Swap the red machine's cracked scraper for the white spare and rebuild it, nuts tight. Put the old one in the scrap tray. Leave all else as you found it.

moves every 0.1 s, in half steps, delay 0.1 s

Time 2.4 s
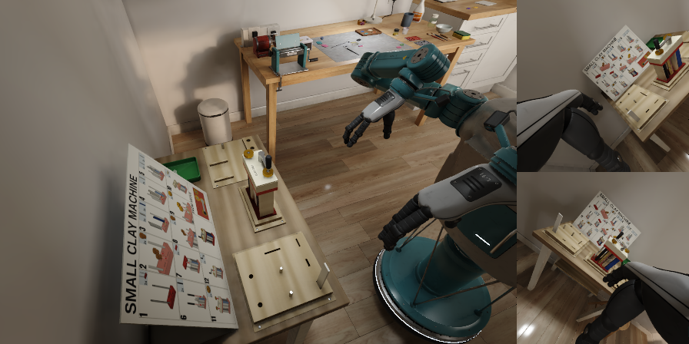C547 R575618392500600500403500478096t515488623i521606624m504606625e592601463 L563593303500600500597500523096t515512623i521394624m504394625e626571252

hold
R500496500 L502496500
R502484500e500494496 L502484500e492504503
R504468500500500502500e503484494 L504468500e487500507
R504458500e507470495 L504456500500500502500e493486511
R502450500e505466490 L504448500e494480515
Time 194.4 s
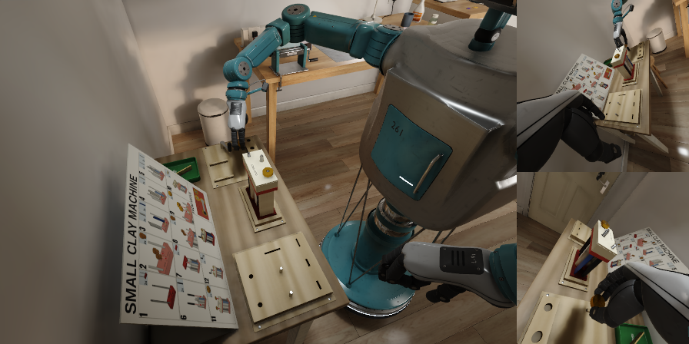C547 R483633409500600500494500400020t515529624i525563626m506564625e530570485 L556604286500600500590500457035t515488625i515419626m507457574e643570249

R515434454500420500500e455482430
R513434454500420500500e454476417
R513434454500420500500e458476410
R515440454500420500500e465478405
R516448448502420500500e471478395
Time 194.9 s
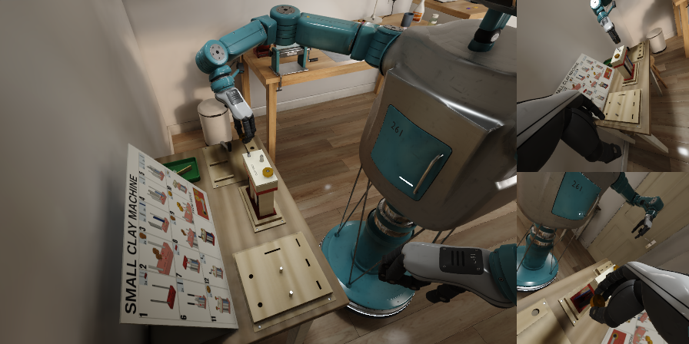C547 R486615396500600499563499422020t515529624i525563626m506564625e518565465 L556605286500600500590500457035t515488625i515419626m507457574e643570249

R517468444502424500500
R518494441502426500500
R513516452500444500500
R506530473500474500500
R502528490
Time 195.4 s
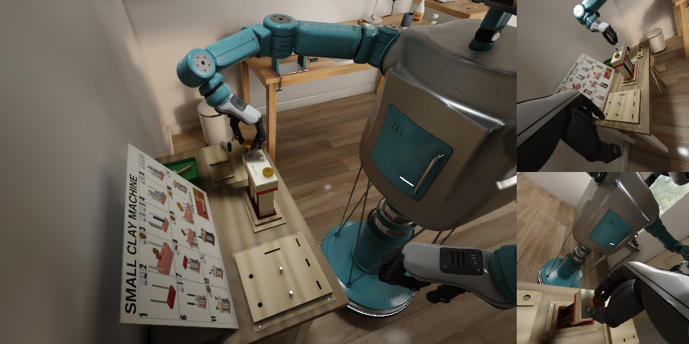C547 R490612382500600499596499473020t515529624i525563626m506564625e513563438 L556605285500600500590500457035t515488625i515419626m507457574e643570249

R500514498500500502500
R500504500
hold
hold
Rt503515496i498490497
hold
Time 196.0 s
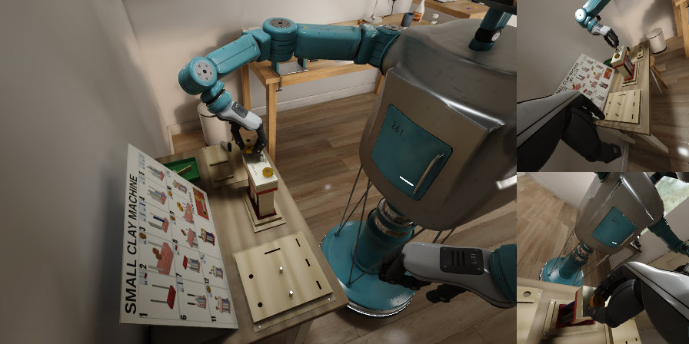C547 R491615382500600499596500474020t515529624i525563626m506564625e512565436 L556604286500600500590500457035t515488625i515419626m507457574e643570249

hold
R500502500
R498506500502500499500
R498510500
R498512500
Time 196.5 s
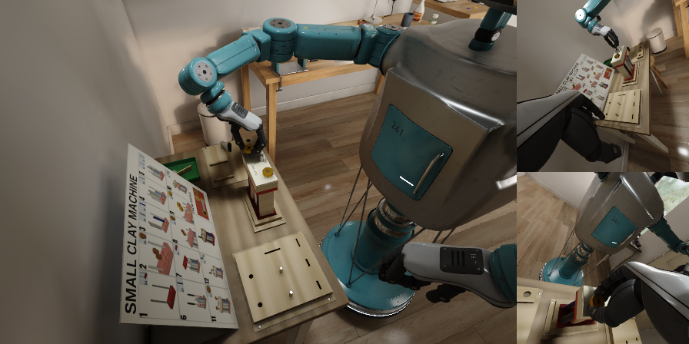C547 R490615382500600500596500473020t516528624i524563626m506564625e512566436 L556604286500600500590500457035t515488625i515419626m507457574e643570249

R500512500
R500512500
R500510500
hold
hold
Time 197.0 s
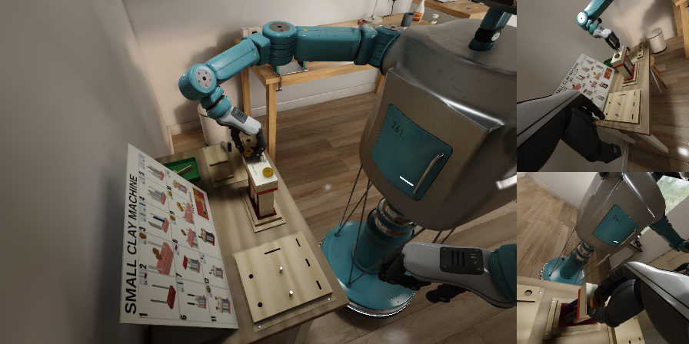C547 R490618382500600500596500473020t516528624i524563626m506563625e512567435 L556604285500600500590500457035t515488625i515419626m507457574e643570249

R500502502500550502500e502488554
R500502500500600502500
R501502502500620500500
R500502502500620500500e528484616
R500502502500614500500
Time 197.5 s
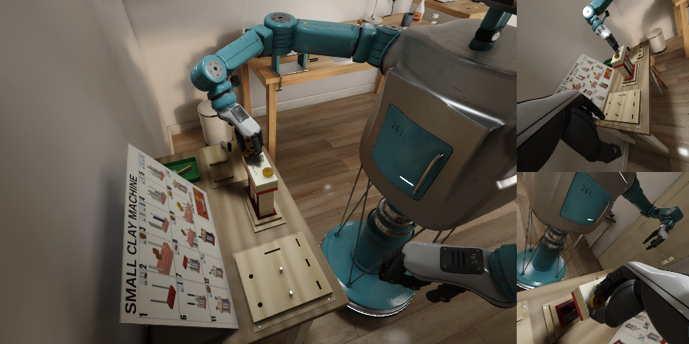C547 R490618382499600501567501426020t515528624i524563626m506563625e514566452 L556604286500600500590500457035t515488625i515419626m507457574e643570249

R501502502498606500500e535464578
R501502502498592500500
R501502502498580500500e525448526
R501502502498572500500
R501502502500570500500e514458503
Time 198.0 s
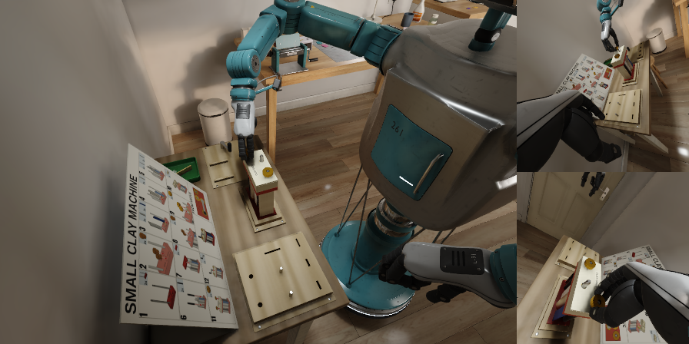C547 R490618382500600501482501402019t515529624i524563626m506564625e522556469 L556604286500600500590500457035t515488625i515419626m507457574e643570249

R501504502502570500500e504484499
R501504502502570500500e495512497
R501502502500572502500e486534490
R501502502500586502500e475536474
R500502502500606500500
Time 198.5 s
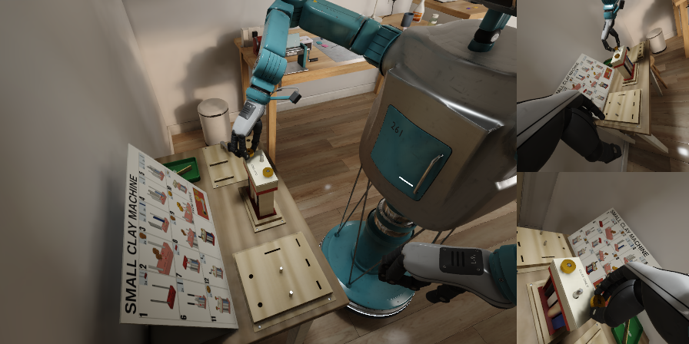C547 R490618382500600500422500438019t515529624i524563626m506564625e520555467 L556604286500600500590500457035t515488625i515419626m507457574e643570249

R500502500500618500500e469490406
R500502500502622500500
R501502502502622500500e480482382
R501502502501622502500
R502502500504622501500e499484391
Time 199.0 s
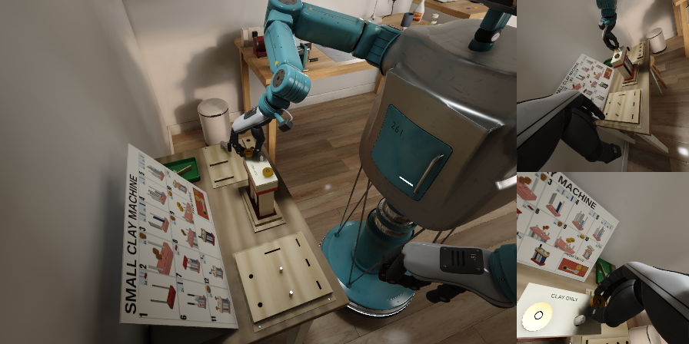C547 R490619382501600499404501529019t516529624i524563626m506564625e515553446 L556604286500600500590500457035t515488625i515419626m507457574e643570249

R502502500502620500500i497490496m500494498e513470394 Le500500500
R501502502502620500500e518476408
R500502500502618500500t501514496i498491497m500495498
R500502500502584500500t500507498i500496499m500498499
R502502500500538500500t500501500i501500500m500501500
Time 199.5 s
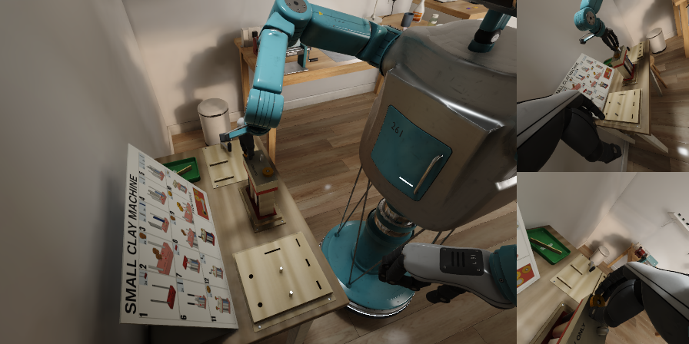C547 R490619382500600500483500599020t516528624i523563625m506563625e517550421 L556605285500600500590500457035t515488625i515419626m507457574e643571249

Rt501499500i500501500m500501500
R500498500500498500500t501499500i500502500m500502500
R500492500500464500500t500498500i500502500m500502500e505476514
R500488502500416500500t500497500i500504500m500504500e512446529
R500490502500388500500t499493500i500509500m500507500e511444550
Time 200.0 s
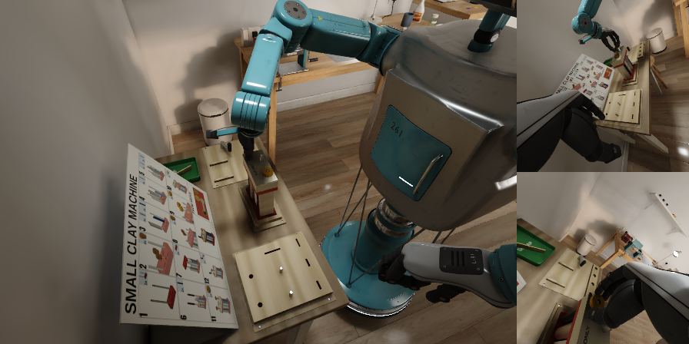C547 R490618382500600500490500600025t516526625i524565625m506566625e517550420 L556604285500600500590500457035t515488625i515419626m507457574e643570249

R500496502500382498500t499495500i500507500e503466573
R500498500500382498500
R500500500500382500500m500502500
R500500500498382500500i499500500e508500607
R502500500499382498500
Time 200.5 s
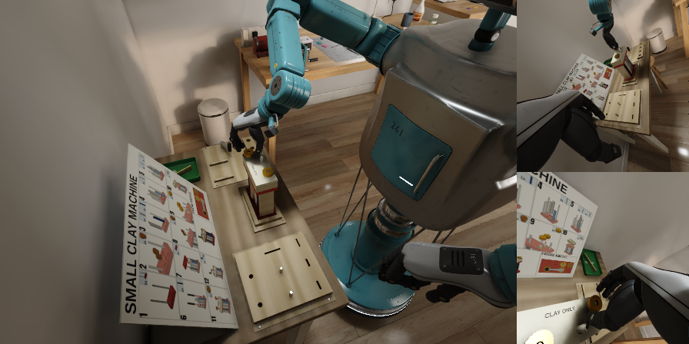C547 R490617382500600501408500539038t515520625i524573625m506573625e518542439 L556604286500600500590500457035t515488625i515419626m507457574e643570249

R502500500500384498500e518516607
R500500500500388500500
R498502500498400500500
R498506501498414500500e513520548
R498508501500422498500
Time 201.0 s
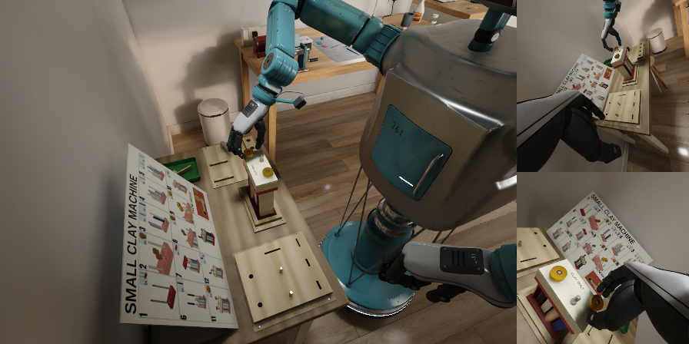C547 R491617382500600501424501435038t515520625i523573625m506573625e523547467 L556604286500600500590500457035t515488625i515419626m507457574e643570249

R498504500500426500500t500505500i500496500m500496500
R499506498498428500500t500506500i500495500e490560518
R499506498498428500500i500495500m500496500e483582510 Le502500500
R498508501500424500500t500505500i500495500m500496500e481584495
R500504502502412500500t500504500i500495500m500496500e476580472
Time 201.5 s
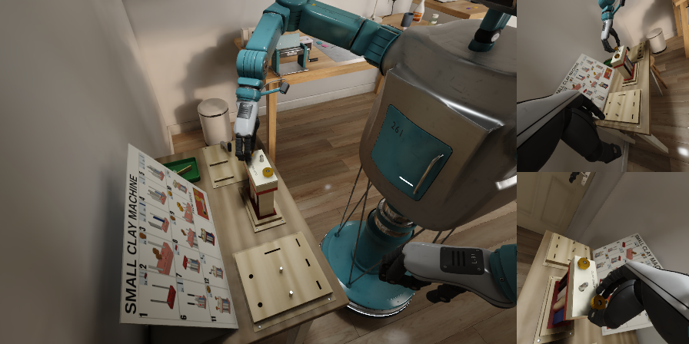C547 R490619381500600500475500403029t515525625i523569625m506569625e522558470 L556604286500600500590500457035t515488625i515419626m507457574e643570249

R502502500500400500500t500505500i500495500m500496500
R500502498498426500500t500505500i500497500m500501500
Rt500505498i500498499m500499499
R500500500500494502500t499511497i500496499m500496499
Rt500516495i499493498m500493498
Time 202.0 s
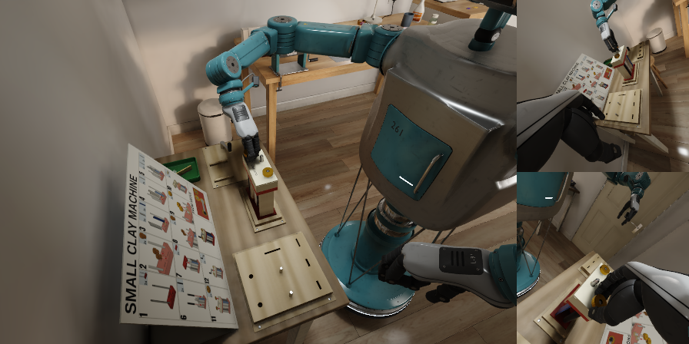C547 R490619382501600500538500407023t516528625i524564626m506567625e517571462 L556604286500600500590500457035t515488625i515419626m507457574e643570249

hold
R500498498502502500500t500516495i499493498m500493498
R499500498502534500500
R499500496501572502500e520474546
R499500498500592502500
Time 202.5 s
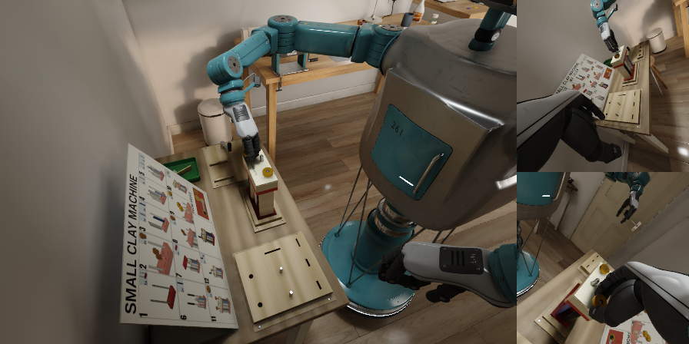C547 R490620382501600501529501404020t516529624i524563625m507565625e517570464 L556604286500600500590500457035t515488625i515419626m507457574e643570249

R499500498498590501500
R499500498498584500500
R500500500500582500500
R498500500500582500500
R496500499500584500500e489498477
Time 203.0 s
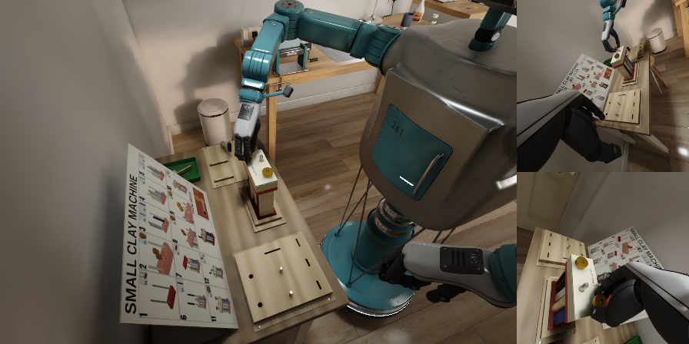C547 R491619381500600501452501412019t516529624i524562625m507566625e522563472 L556604286500600500590500457035t515488625i515419626m507457574e643570249

R496500501500594500500
R498502501500608502500
R498500501500618502500e470486411
R498500501500620500500
R497500503500620500500e479494390
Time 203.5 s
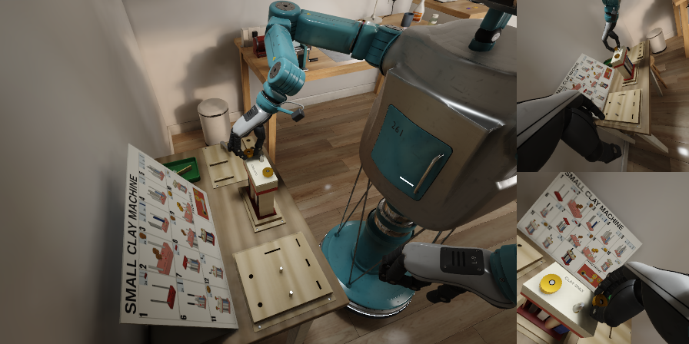C547 R490619381500600500401500484019t516530624i524563625m507566625e516561458 L556604285500600500590500457035t515488625i515419626m507457574e643570249

R499502504502620500500e491470389
R501502504502620500500e506442386
R501500504502620500500e517440393
R501500504502620500500t501515496m499492497e520462406 Le502494500
R501500504500620502500t501514496
